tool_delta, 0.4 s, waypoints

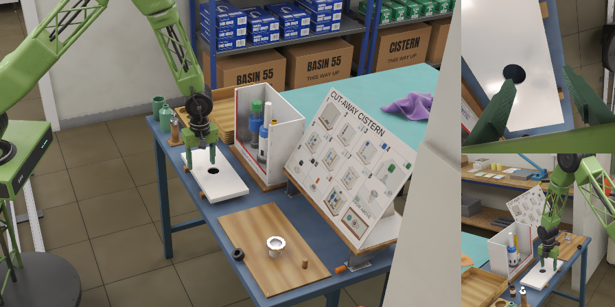R -98 1053 1510, 0 100 0, -92 0 -39, 69. Base. Camera 1908, 0 56 83, 100 0 0

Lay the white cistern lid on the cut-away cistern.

R500501543 B500500500
